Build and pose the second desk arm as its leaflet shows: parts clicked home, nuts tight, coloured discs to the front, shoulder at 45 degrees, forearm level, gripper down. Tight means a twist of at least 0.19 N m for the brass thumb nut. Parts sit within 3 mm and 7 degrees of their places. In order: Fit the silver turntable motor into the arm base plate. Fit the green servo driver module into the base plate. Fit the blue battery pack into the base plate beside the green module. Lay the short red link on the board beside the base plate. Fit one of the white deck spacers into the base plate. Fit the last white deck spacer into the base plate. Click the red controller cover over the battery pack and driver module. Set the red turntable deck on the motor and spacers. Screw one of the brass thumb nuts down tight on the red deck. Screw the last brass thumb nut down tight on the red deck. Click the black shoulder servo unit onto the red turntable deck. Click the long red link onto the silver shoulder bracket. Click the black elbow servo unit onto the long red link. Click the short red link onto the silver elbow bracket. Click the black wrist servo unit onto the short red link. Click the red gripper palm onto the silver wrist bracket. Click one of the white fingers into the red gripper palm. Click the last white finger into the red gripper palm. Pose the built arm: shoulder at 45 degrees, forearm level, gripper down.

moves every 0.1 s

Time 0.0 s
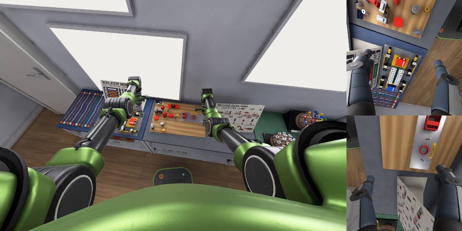C561 R562719373500600500491500600126t500425646i512574647m488574647e556633309 L434700383500600500509500400126t500575645i512426647m488426647e438608321

R500499498t500501500i500499500m500499500 L500498496t500499500i500501500m500501500
R497498499501495501500t500509500i500491500m500491500 L502500495501505499500t500491500i500509500m500509500
R493496501501488502500t500512500i500488500m500488500 L505502494502512498500t500488500i500512500m500512500
R487493502502476504500t500511499i500489499m500489499 L510507492503523497500t500489500i500511500m500511500
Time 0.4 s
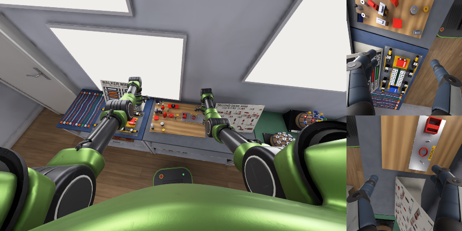C561 R560718374499600501484499599111t500435646i512563647m488563647e556633309 L434700383501600501501501400112t500565646i512436647m488436647e438610320

R482490504503465506500t500510499i500490499m500490499 L514512492503534496500t500489500i500511500m500511500
R476487505504454507500t500511500i500489500m500489500 L518515490503544495500t500489500i500511500m500511500
R472483506504446508500t500512500i500488500m500488500 L521514488503552495500t500489500i500511500m500511500
R469481506504441508500t500512500i500488500m500488500 L524511483503556495500t500489500i500511500m500511500
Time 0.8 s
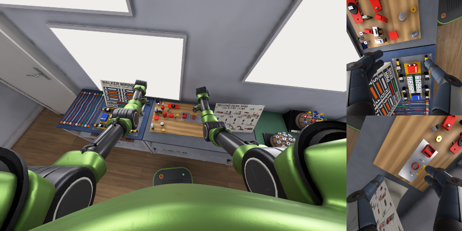C561 R552714376489599502438492578084t500449645i512550647m488550647e552636305 L440705381508600502454506411086t500552646i512449647m488449647e443619313

R468480506504438508500t500512500i500488500m500488500 L526505478502557496500t500489500i500511500m500511500
R467479504505436507500t500505500i500496500m500496500 L526498472501556498500t500489500i500511500m500511500
R467477504505435506500t500517498i500487499m500487499 L527492466500554499500t500489500i500511500m500511500
R467477503505435504500t500503500i500498500m500498500 L527487461500553500500t500489500i500511500m500511500
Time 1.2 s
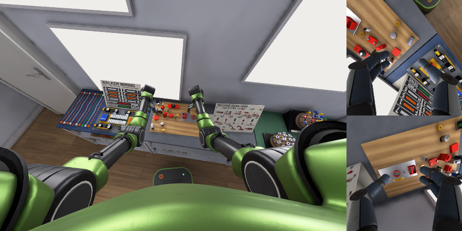C561 R542708378481598496403482519058t500463645i512538646m488538646e547640299 L449705372511599498411509455059t500539646i512462647m488462647e449634298

R467476503505435503500t500516498i500487499m500487499 L527483458501553501500t500495499i500504499m500504499
R467476502506435501500t500496501i500502501m500502501 L526480456502553502500t500483496i500514498m500514498
R467475502507435500500i500503500m500503500 L526478454503553502500t500494499i500504499m500504499
R467475501508435499500 L526475453503554503500t500484496i500513498m500513498
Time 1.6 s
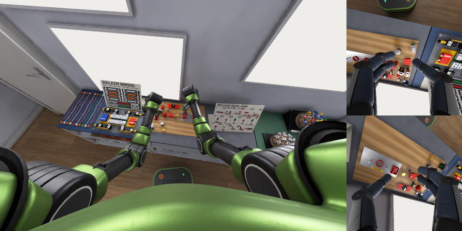C561 R531700379485598490416482448059t500462646i512538647m488538647e544643292 L458698359507600494401507512037t500526644i512472646m488472646e452645278

R467475501508435498500 L525472453504555503500t500506502i500497501m500497501
R468475500509436497500 L520472459505550503500
R470474501511437496500 L515475468506542503500
R475476500511443495500 L509484480505529502500
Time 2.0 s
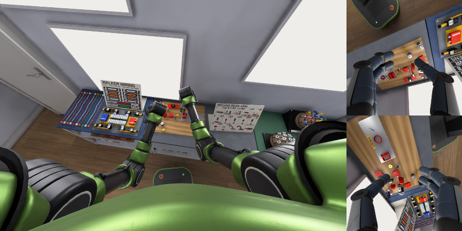C560 R521692380495600492471491405062t500460646i512539646m488539646e543646286 L464690347500600498421501561044t500531646i512470647m488470647e450651259

R482480500511453496500 L505496490503517501500
R489489499508467497500 L502503496
R495499500 L501505499
R499505499502492500500
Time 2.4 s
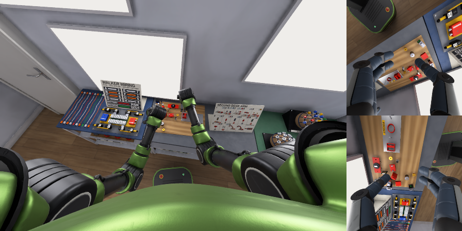C560 R517689381500600500506500400062t500460646i512539646m488539646e544647282 L465690346500600500428500569045t500532646i512470647m488470647e448652254

hold
hold
L500499498
hold
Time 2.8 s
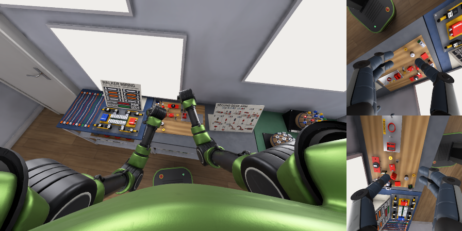C560 R517690380500600500507500400062t500460646i512539646m488539646e544648281 L465691345500600500428500569045t500532646i512470647m488470647e448652254

hold
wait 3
L500499498
hold
hold
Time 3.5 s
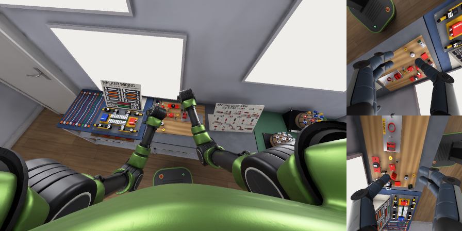C560 R517690380500600500507500400062t500460646i512539646m488539646e544648281 L465690345500600500428500569045t500532646i512470647m488470647e448652254

hold
hold
B504503496
B514510485
R499499500 B527519471
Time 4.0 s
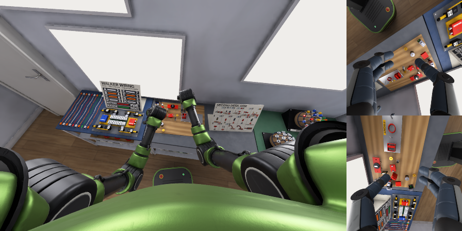C560 R517690381500600501507501400062t500460646i512539646m488539646e543648283 L464690346499600500428500569045t500532646i512470647m488470647e447652256

B537525460
B543529455
B543529455
B537525461
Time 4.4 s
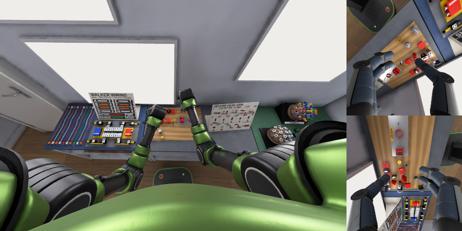C561 R518690380500600500507500400062t500460646i512539646m488539646e545648281 L465691345500600500427500569045t500532646i512470647m488470647e449652254

B527518471
B513509485
hold
hold
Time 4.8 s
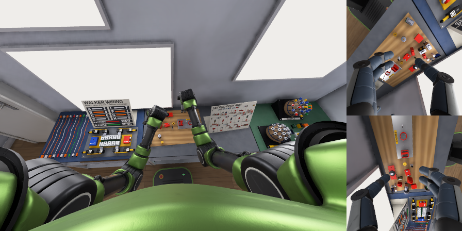C561 R518690378500600500507500400062t500460646i512539646m488539646e546648278 L466691343500600499428500569045t500532646i512470647m488470647e449652251

L501498497501500500500
hold
hold
hold
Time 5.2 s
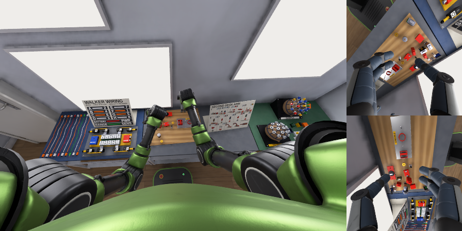C560 R517690381500600500507500400062t500460646i512539646m488539646e544648282 L465690346500600500428500569045t500532646i512470647m488470647e448652255

hold
hold
hold
hold
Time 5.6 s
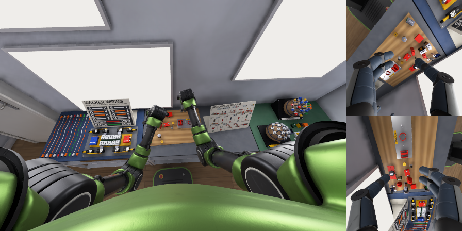C561 R517690380500600500507500400062t500460646i512539646m488539646e544648281 L465690345500600500428500569045t500532646i512470647m488470647e448652253

hold
hold
hold
R500500499
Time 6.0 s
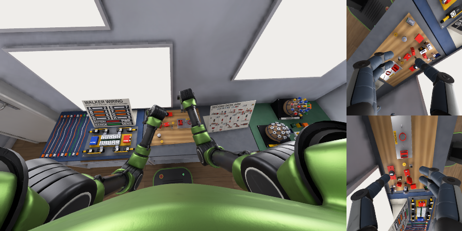C561 R517690380500600500507500400062t500460646i512539646m488539646e544648281 L465690345500600500428500569045t500532646i512470647m488470647e448652254

R500502498e500503501 L500502498e500503501
R500507497e500508501 L500507497e500508501
R500513498e500514501 L500513498e500514501
R500519499e500520502 L500519499e500520501
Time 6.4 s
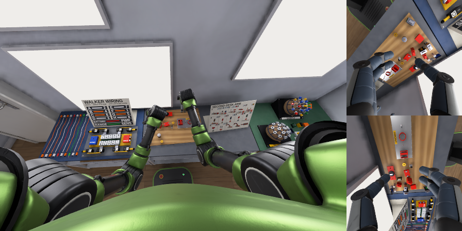C560 R517690380500600500507500400062t500460646i512539646m488539646e544648281 L465690345500600500428500569045t500532646i512470647m488470647e448652254

R500525500e500524501 L500525500e500524501
R500530500e500526501 L500531500e500527501
R500532499e500527500 L500533499e500528500
R500531498e500528500 L500531498e500528500
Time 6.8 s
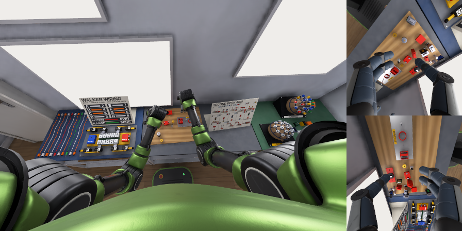C561 R517691380500600500507500400062t500460646i512539646m488539646e544648281 L465692345500600500428500569045t500532646i512470647m488470647e448652253

R500529498e500528501 L500528498e500528501
R500527499e500528501 L500527499e500528501
R500527499e500528501 L500528499e500528501
R500528499e500528501 L500528499e500528501
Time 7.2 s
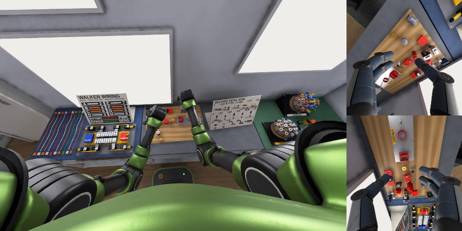C560 R517692380500600500507500400062t500460646i512539646m488539646e544648281 L465692345500600500428500569045t500532646i512470647m488470647e448652253

R500527499e500528501 L500527499e500528501
R500528499e500528501 L500528499e500528501
R500526499e500528501 L500527499e500528501
R500527499e500528501 L500527499e500528501
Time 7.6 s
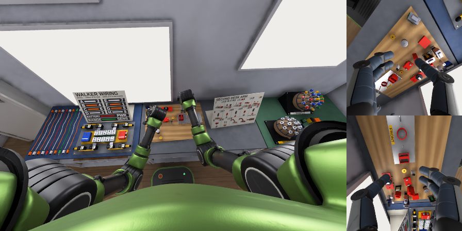C560 R517692380500600500507500400062t500460646i512539646m488539646e544648281 L465692345500600500428500569045t500532646i512470647m488470647e448652253

R500528499e500528501 L500528499e500528501
R500527499e500528501 L500527499e500528501
R500527499e500528501 L500527499e500528501
R500526499e500528501 L500527499e500528501
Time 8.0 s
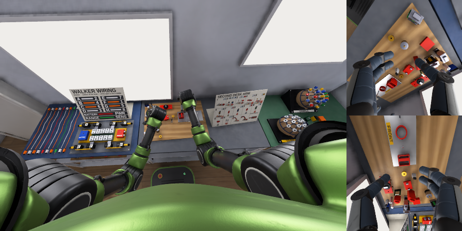C560 R517692380500600500507500400062t500460646i512539646m488539646e544648281 L465692345500600500428500569045t500532646i512470647m488470647e448652253

R500528499e500528501 L500528499e500528501
R500527499e500528501 L500527499e500528501
R500528499e500528501 L500528499e500528501
R500527499e500528501 L500527499e500528501
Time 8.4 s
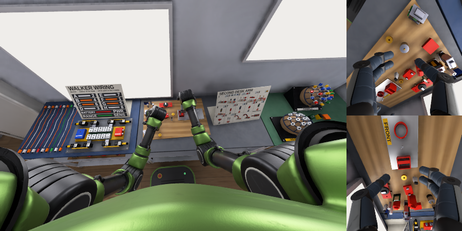C560 R517692380500600500507500400062t500460646i512539646m488539646e544648281 L465692345500600500428500569045t500532646i512470647m488470647e448652253

R500527499e500528501 L500527499e500528501
R500526499e500528501 L500526499e500528501
R500524499e500528502 L500524499e501528502
R500519499e499525502 L500519499e501526502
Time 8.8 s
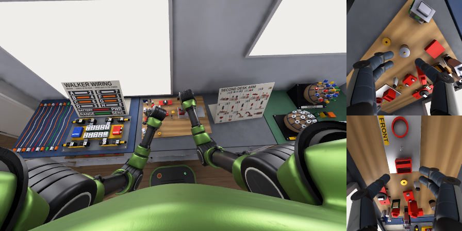C560 R517691380500600500507500400062t500460646i512539646m488539646e544648281 L465692345500600500428500569045t500532646i512470647m488470647e448652253

R500513500e499519502 L500514499e501519502
R500507500
hold
R500501499
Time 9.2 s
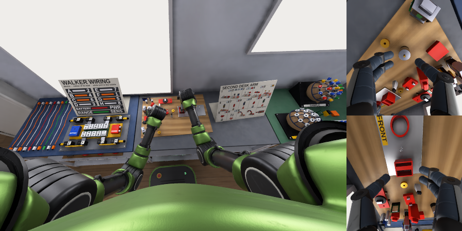C561 R517690380500600500507500400062t500460646i512539646m488539646e544648281 L465690345500600500428500569045t500532646i512470647m488470647e448652254

hold
hold
R500505500 L500505501
R500511500 L500511502
R500520500 L500519502
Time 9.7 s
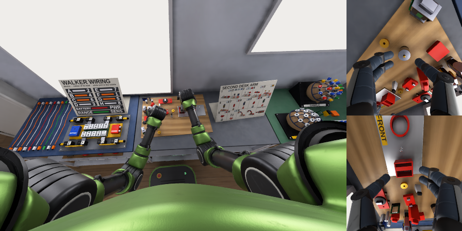C560 R517691381500600500507500400062t500460646i512539646m488539646e544648281 L465692346500600500428500569045t500532646i512470647m488470647e448652254

R500526500 L500524501
R500526500 L499524500
R500522500 L499520499
R500516499 L500515499
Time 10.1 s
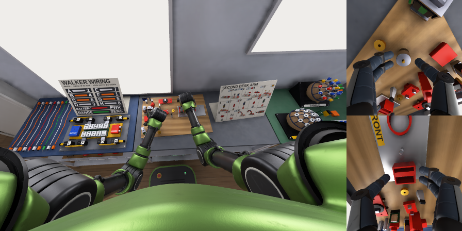C560 R517699381500600500507500400062t500460646i512539646m488539646e544648281 L465699346500600500428500569045t500532646i512470647m488470647e448652253

R500510499 L500509499
hold
hold
hold
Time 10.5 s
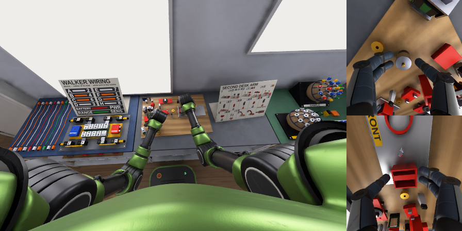C560 R517702381500600500507500400062t500460646i512539646m488539646e544648281 L465701346500600500428500569045t500532646i512470647m488470647e448652253

L500500500
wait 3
Rt500504500i500496500m500496500 L500499499t500495500i500504500m500504500
Rt500505500i500495500m500495500 L500498499500499500500i500505500m500505500
Rt500505500i500495500m500495500 Lt500495500i500505500m500505500
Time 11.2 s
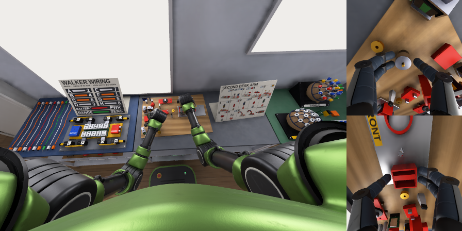C560 R517702381500600500507500400055t500464646i512536646m488536646e544648281 L465701346500600500427500569038t500528646i512473647m488473647e448652253

Rt500505500i500495500m500495500 Lt500494500i500505500m500505500
Rt500505500i500495500m500495500 Lt500495500i500505500m500505500
Rt500505500i500495500m500495500 Lt500495500i500505500m500505500
Rt500506500i500495500m500495500 Lt500494500i500505500m500505500
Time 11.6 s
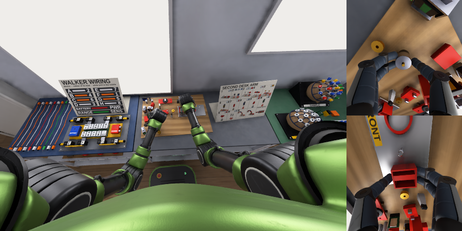C560 R517702381500600500507500400045t500469646i512531647m488531647e544648281 L465701346500600500427500568027t500522646i512478647m488478647e448652253

Rt500501500i500500501m500500501 Lt500499500i500501500m500501500
Rt500513496i500490498m500490498 L500500499t500487495i500510497m500510497
Rt500526490i500480494m500480494 Lt500475487i500519492m500519492
Rt500535484i500472490m500472490 Lt500467481i500527488m500527488
R500499499t500533485i500473491m500473491 Lt500469483
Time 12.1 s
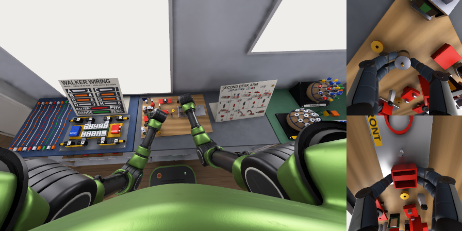C561 R517702381500600500507500400041t500472645i512530646m488530646e544648281 L465701346500600500427500568023t500519644i512479646m488479646e448652253

Rt500534485i500472491m500472491 Li500527488m500527488
Rt500533485 Lt500471485
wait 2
R500498499500501500500
R499498499
R499498498500503500500
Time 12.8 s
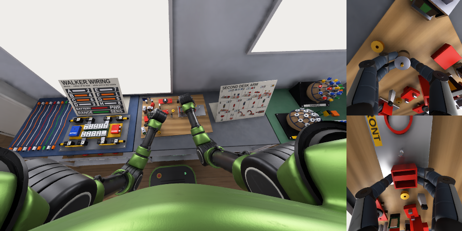C561 R517702381500600499506499400041t500472645i512530646m488530646e544648281 L465701346500600500427500568022t500518644i512479646m488479646e448652253

R498498498501504500500
R498498497501505500500
R497498496501507500500
R497498495500508500500
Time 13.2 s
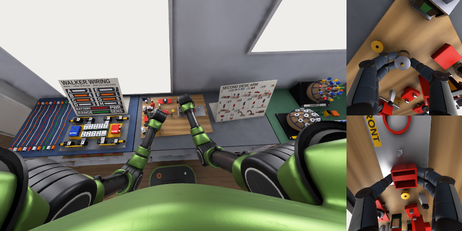C561 R516702380500600500502500400041t500472645i512530646m488530646e544648280 L465701346500600500427500568022t500518644i512479646m488479646e448652253

R496498495500509500500
R497498495500510500500
R497498495501510500500
R497498496501510500500
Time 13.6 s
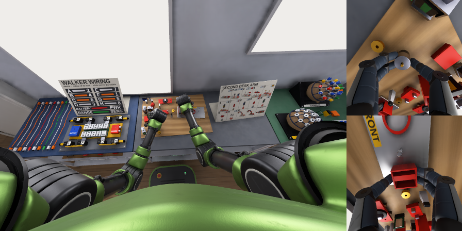C561 R516702379500600500493500400041t500472645i512530646m488530646e543648280 L465701346500600500427500568022t500518644i512479646m488479646e448652253

R498498496501510500500
R498498496500510500500
R498498496500509500500
R498498496500509500500
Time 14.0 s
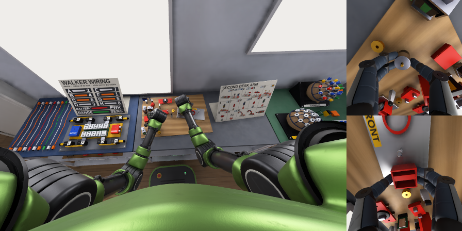C561 R515702378500600500485500401041t500472645i512530646m488530646e543648280 L465701346500600500427500568022t500518644i512479646m488479646e448652253

R499498496501508500500
hold
R499498497500505500500
hold
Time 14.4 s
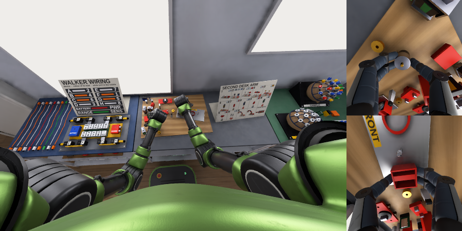C561 R515702378500600500480500402041t500472645i512530646m488530646e543648280 L465701346500600500427500568022t500518644i512479646m488479646e448652253

hold
Lt500472486i500528488m500528488
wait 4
R500498498501503500500
R500498498501504500500
R499498498501505500500
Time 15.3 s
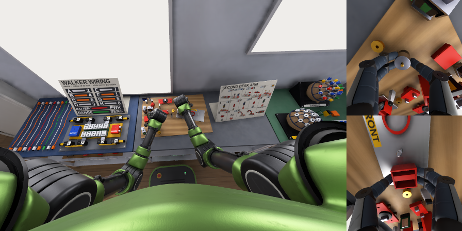C561 R515702378500600500479500402041t500472645i512529646m488530646e542648280 L465701346500600500427500568022t500518644i512479646m488479646e448652253

R499498498500505501500
R499498499500506500500
hold
hold
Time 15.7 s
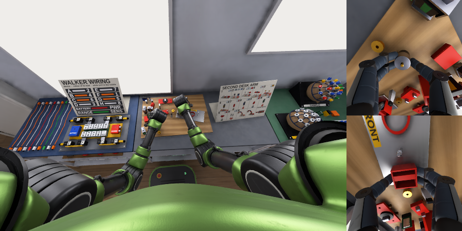C561 R515702378500600500475500403041t500472645i512530646m488530646e542648280 L465701346500600500427500568022t500518644i512479646m488479646e448652253

hold
R500498499501503500500
hold
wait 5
R500497498t500533486i500472490m500471490
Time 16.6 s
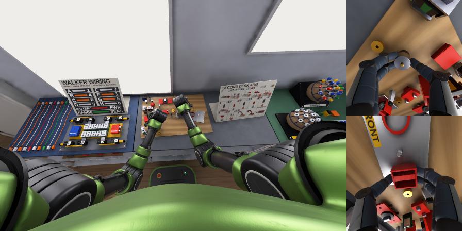C561 R515702378500600500474500403041t500472645i512530646m488530646e542648280 L465701346500600500427500568022t500518644i512479646m488479646e448652253

hold
Lt500473487i500528487m500528487
hold
R500497499500502500500
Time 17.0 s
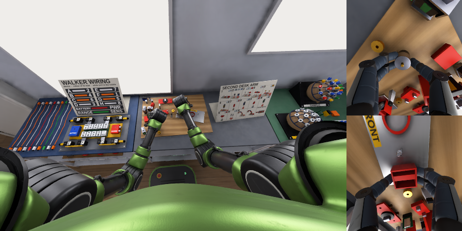C561 R515702377500600500474500403041t500472645i512529646m488530646e542648280 L465701346500600500427500568022t500519644i512479646m488479646e448652253

hold
hold
R500498498500501500500t500517495i500485496m500485496
R500499498500500500500t500499500i500499500m500499500
Rt500499500i500501500m500501500
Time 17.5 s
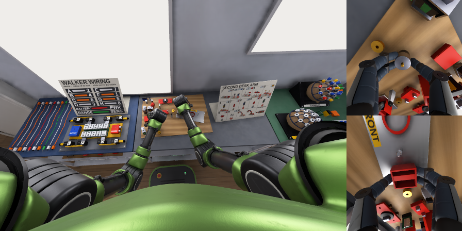C561 R515702377500600500475500403044t500469645i512530646m488531646e542648280 L465701346500600500427500568022t500519644i512479646m488479646e448652253

R500498499t500498500i500503500m500503500
R501493499t500498500i500504500m500504500
R501485499t500492500i500508500m500508500
R501472501500503502500t500491500m500506500
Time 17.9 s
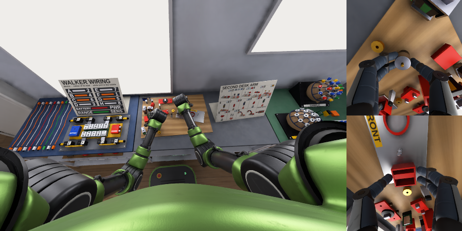C560 R515699377500600500474500403055t500464645i512536647m488537647e542648280 L465701346500600500427500568022t500519644i512479646m488479646e448652253

R503460504499507505500t500494500
R509447514498515511500 L501493499
R516438524496523518500 L504486501499501500500
R523434533496529523500 L520482507498505500500
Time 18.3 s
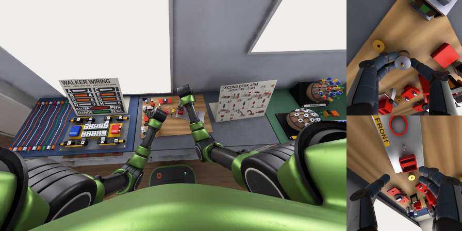C560 R518683383486599498458493410061t500460645i512539646m488539646e543646285 L466699347500600500427500569022t500519644i512479646m488479646e448652254

R527433538496531525500 L539481513497509500500
R530434540496532526500 L558482518497512500500
R531435541496532526500 L571482522497514499500
R531435541497532526500 L577483522498515498500
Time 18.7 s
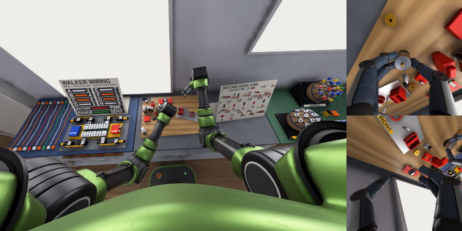C561 R526662396459591504434473430062t500460645i512539646m488539646e546639300 L483694352500600496437503578022t500519644i512479646m488479646e454650263

R532435540497532526500 L579483523498516497500
R531434539497531526500 L579483522499515497500
R532435539497531526500 L579483522500515497500
R532435538497530526500 L579485522501515497500
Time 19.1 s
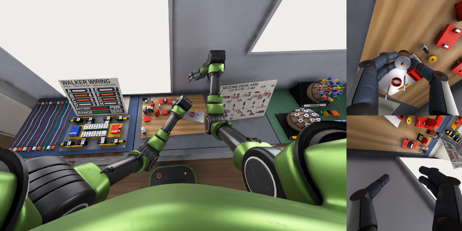C561 R535641409438576520425450457062t500460645i512539646m488539646e554630312 L509689360501600495451505587022t500519644i512479646m488479646e466644275

R531436537497529526500 L578487523501515497500
R528442532497526523500 L574494525501514498500
R523451526497522519500 L566502526501513498500
R516464519498516514500 L549511522501511499500
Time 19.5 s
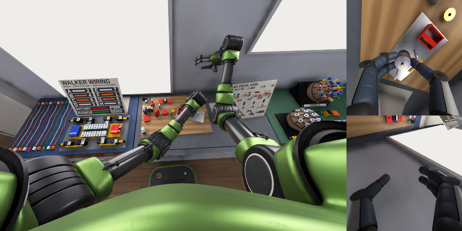C561 R544623420429560536431430480062t500460645i512539646m488539646e561621321 L532688369502600495466506594022t500519644i512479646m488479646e480633287

R510475513499511509500 L531517516500508500500
R505485506499506505500 L514519509
L505516504
L500510500
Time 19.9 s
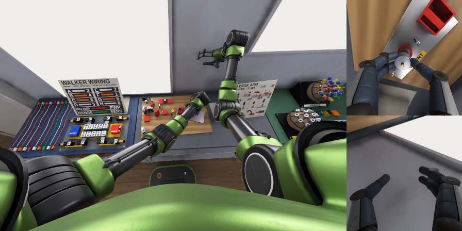C561 R546618423428556541434426486062t500460645i512539646m488539646e563618324 L538694372501600494471506595022t500519644i512479646m488479646e487625292

hold
hold
hold
hold
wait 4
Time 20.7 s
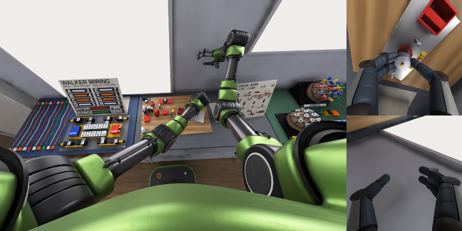C561 R546618423428556541434426486062t500460645i512539646m488539646e564618324 L538695372502600495471506595022t500519644i512479646m488479646e487625292

R498499499 L498498499t500473488i500528486m500528486
hold
hold
R498499498
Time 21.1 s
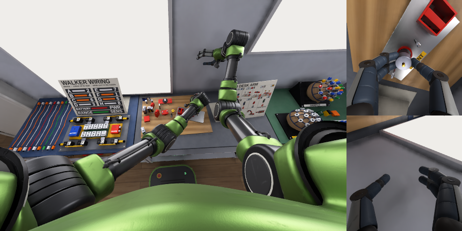C561 R546618423428556541434426486062t500460645i512539646m488539646e563618324 L538695372501600495471506595023t500520645i512481645m488481645e487625292

Lt500470486i500526488m500526488
hold
hold
R499499499 L499499498502500501500
L499500498504500502500
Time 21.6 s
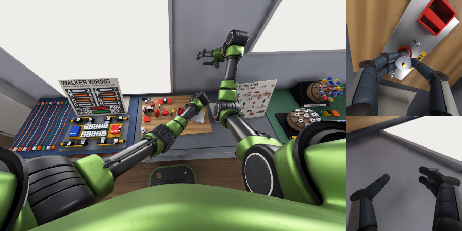C561 R546618423428556541434426486062t500460645i512539646m488539646e563618324 L538695372501600495471505595022t500520645i512481645m488481645e487625292

L499501498505500502500
L500501498506500502500
L500501499
L500502498
